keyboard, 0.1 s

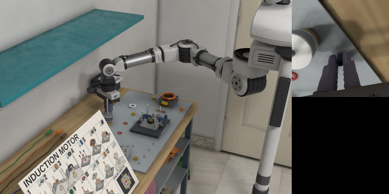R -151 883 1551, 0 100 0, -67 0 74, 11. Base. Camera 1733, 1 46 89, 100 -2 0

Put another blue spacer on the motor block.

> d1 r10 x3
